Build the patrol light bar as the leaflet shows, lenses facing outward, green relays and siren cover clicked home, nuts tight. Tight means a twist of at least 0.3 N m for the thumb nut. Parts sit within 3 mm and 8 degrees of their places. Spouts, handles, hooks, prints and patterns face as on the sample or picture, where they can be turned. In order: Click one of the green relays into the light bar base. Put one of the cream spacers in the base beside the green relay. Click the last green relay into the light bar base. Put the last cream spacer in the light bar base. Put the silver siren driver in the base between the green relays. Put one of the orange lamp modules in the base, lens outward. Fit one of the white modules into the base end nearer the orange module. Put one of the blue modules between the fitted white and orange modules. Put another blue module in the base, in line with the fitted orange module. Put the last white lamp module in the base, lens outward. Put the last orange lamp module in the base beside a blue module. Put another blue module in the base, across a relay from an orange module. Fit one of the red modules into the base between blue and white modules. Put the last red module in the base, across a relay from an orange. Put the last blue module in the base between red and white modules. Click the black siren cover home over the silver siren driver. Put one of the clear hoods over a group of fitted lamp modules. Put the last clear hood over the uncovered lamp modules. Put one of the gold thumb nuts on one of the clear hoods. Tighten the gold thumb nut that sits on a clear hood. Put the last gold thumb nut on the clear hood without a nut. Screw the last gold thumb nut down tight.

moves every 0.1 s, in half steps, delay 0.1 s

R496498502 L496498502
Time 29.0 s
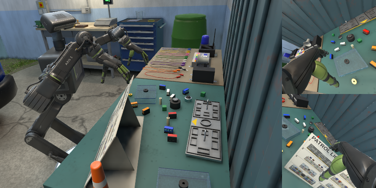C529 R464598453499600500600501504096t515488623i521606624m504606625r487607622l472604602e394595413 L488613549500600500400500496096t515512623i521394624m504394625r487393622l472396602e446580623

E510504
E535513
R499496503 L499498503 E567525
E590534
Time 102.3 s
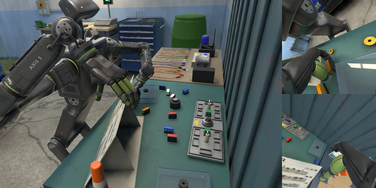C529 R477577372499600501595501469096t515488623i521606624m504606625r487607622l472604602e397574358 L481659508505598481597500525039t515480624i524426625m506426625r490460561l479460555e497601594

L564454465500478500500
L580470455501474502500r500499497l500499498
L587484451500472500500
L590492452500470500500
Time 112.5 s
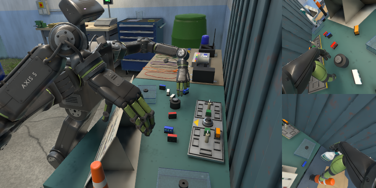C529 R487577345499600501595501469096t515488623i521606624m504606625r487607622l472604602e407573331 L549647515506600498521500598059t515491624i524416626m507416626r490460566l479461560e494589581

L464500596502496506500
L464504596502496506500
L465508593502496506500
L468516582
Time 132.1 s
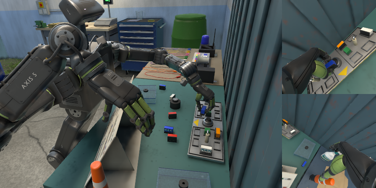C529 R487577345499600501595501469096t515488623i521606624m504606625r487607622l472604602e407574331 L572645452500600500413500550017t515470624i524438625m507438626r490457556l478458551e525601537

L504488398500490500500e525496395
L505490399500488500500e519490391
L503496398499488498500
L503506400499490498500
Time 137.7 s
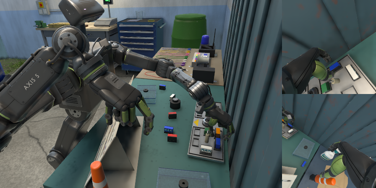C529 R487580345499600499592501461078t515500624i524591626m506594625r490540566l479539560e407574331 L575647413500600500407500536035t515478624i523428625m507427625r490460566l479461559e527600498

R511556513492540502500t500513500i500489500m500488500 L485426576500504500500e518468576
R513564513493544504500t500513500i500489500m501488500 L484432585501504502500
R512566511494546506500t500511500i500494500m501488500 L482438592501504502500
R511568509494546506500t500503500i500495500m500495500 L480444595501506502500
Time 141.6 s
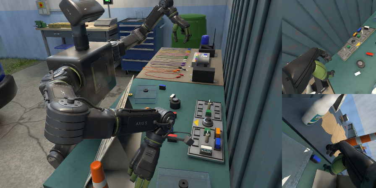C529 R492645354471595509469500405036t515521624i524573625m506572625r490540566l478539559e454567340 L553575533499600500416499554035t515478624i523428625m507428625r490460566l479461559e491577583

Re517452520
Re518450524
Re519454525
Re520452529
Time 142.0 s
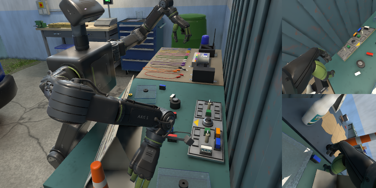C529 R492645354471595509469500405036t515521624i524573625m506572625r490540566l478539559e457557345 L553575533500600500416499554035t515478624i523428625m507428625r490460566l479461559e491577583

Re517460526
hold
hold
hold
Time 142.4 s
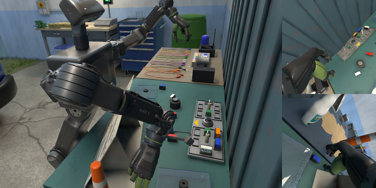C529 R492645354471595509469500405036t515521624i524573625m506572625r490540566l478539559e459552348 L553575533500600500416500554035t515478624i523428625m507428625r490460566l479461559e490576583

R497506497
R497516499e502520493
R499528498e502536487
R499536496e504544486
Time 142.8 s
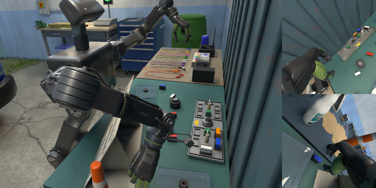C529 R492649354470595509469500405036t515521624i524573625m506572625r490540566l478539559e460556346 L553575533499600500416499554035t515478624i523428625m507428625r490460566l479461559e491577583

R498542494500502500500e505546488
R501546496e505548490
R499542496e503546491
R497536499e499544490
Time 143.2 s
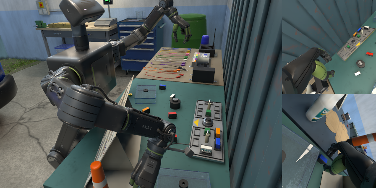C529 R492659353470595510468500405036t515521624i524573625m506572625r490540566l478539559e461567344 L553575533500600500416499554035t515478624i523428625m507428625r490460566l479461559e491577583

R497530499e500534494
R497524499e498528494
R500516500e499522496
R497512499e499514498
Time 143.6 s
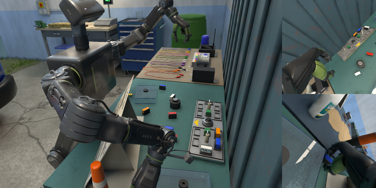C529 R492664353470595510468500405036t515521624i524573625m506572625r490540566l478539559e461573343 L553575533500600500416500554035t515478624i523428625m507428625r490460566l479461559e491576583

Re497510497
hold
hold
hold
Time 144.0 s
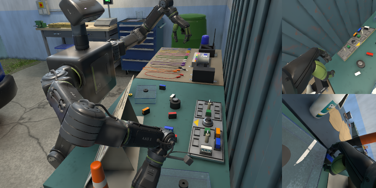C529 R492665353470595510468500405036t515521624i524573625m506572625r490540566l478539559e460575343 L553575533500600500416500554035t515478624i523428625m507428625r490460566l479461559e490576583

Rt500505500i500495500m500495500
Rt500511500i500489500m500489500
Rt500511500i500489500m500489500
Rt500501500i500499500m500499500
Rt501507498i499498499m500498499r500500498l500500499
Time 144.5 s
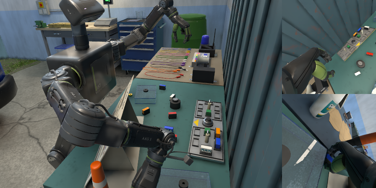C529 R492665353470595510468500405019t515529624i524564625m507563625r490540566l478539559e460575343 L553575533500600500416499554035t515478624i523428625m507428625r490460566l479461559e490576583

Rt501515495i499494498m499494497r500500497l501500497
Rt502520493i499490497m499490496r500500497
Rt501518494i499490497r500500497l501501497
Rm500490496r500500497
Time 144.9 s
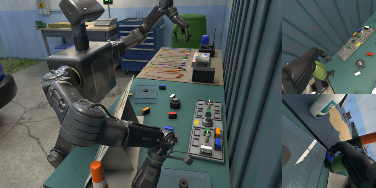C529 R492665353470595510468500405017t515532623i524564625m506564625r490540563l479539557e460575343 L553575533500600500416499554035t515478624i523428625m507428625r490460566l479461559e490576583

Ri498490497r500500497l500500498
Rr500500497l500500498
R498496501l500500498
R498482501r500501497l500501498
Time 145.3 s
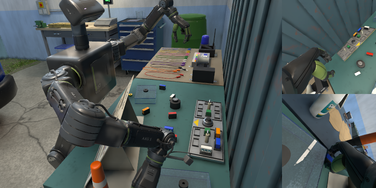C529 R492665353470595510468500405017t515531623i523564625m507563625r490540560l479540554e460575343 L553575533500600500416499554035t515478624i523428625m507428625r490460566l479461559e490576583

R500462500500498500500
R500438500502494499500
R504424507502492499500r500501499l500501498e487456500
R527432525500482500500e514458517
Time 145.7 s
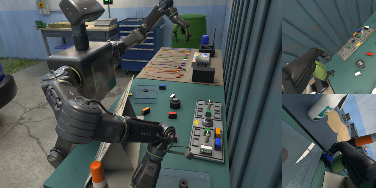C529 R493655353471595509471501404017t515531623i523564625m507563625r490541558l478541552e457568342 L553575533499600500416499554035t515478624i523428625m507428625r490460566l479461559e490576583

R553448541498470501500e542474533
R570474555500464500500r499501499e555488541
R576494559500460500500e562498547
R575500562500458500500e561500552
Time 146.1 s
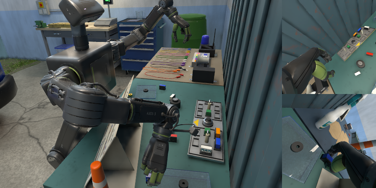C529 R505647363469595502494500400017t515531623i523564625m507563625r490542557l478542551e468564350 L553575533500600500416499554035t515478624i523428625m507428625r490460566l479461559e491577583

R574500560499458498500e555500552
R572500559499458498500e551504553
R571500557500460500500e547504554
R563500551500466500500
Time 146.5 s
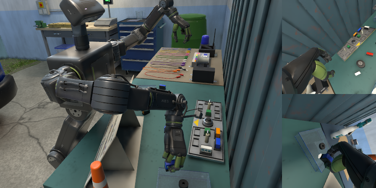C529 R522647376470595492526500403017t515531623i523564625m507563625r490542556l478542551e480565362 L553575533500600500416499554035t515478624i523428625m507428625r490460566l479461559e491576583

R552500542501470497500
R537500528501478497500
R523500518499486498500
R509498508
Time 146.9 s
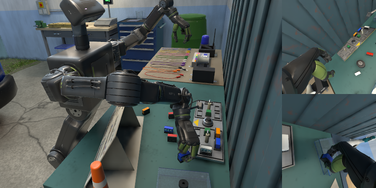C529 R534647384472595486545500411017t515531623i523564625m507563625r490542556l478542551e484566368 L553575533499600500416499554035t515478624i523428625m507428625r490460566l479461559e491576583

hold
R497498499502500499500
hold
hold
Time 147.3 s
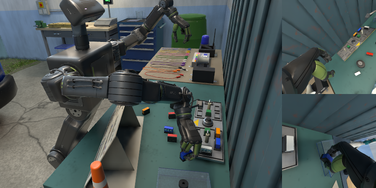C529 R534647385473595486546500411017t515531623i523564625m507563625r490542556l478542551e484566368 L553575533500600500416500554035t515478624i523428625m507428625r490460566l479461559e491576583

B500504500
B500512500
B501521500
B501529500
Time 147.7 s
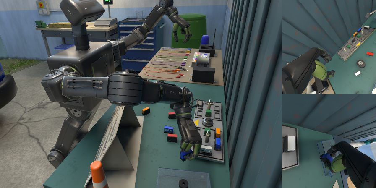C529 R535648387473595486546501411017t515531623i523564625m507563625r490542556l478542551e486566373 L554575535500600501416499554035t515478624i523428625m507428625r490460566l479461559e492576588

B501537500
B501543500
B501548500
B501551500
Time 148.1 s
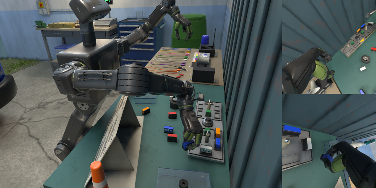C529 R541648404473595486546500411017t515531623i523564625m507563625r490542556l478542551e492566390 L560575552499600500416499554035t515478624i523428625m507428625r490460566l479461559e498576605

B501554500
B502556500
B502556500
B501555500
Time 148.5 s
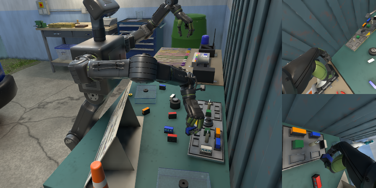C529 R549647427473595486546500411017t515531623i523564625m507563625r490542556l478542551e500566413 L568575575500600500416500554035t515478624i523428625m507428625r490460566l479461559e506576628

B501552500
B501548500
B501542500
B501536500
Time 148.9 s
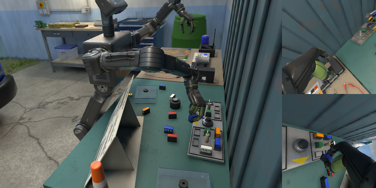C529 R557647449473595486546500411017t515531623i523564625m507563625r490542556l478542551e507566433 L576575597499600500416500554035t515478624i523428625m507428625r490460566l479461559e514576648

B501529500
Rt500517494i500491497r500501499 B501522500
B500514500
hold
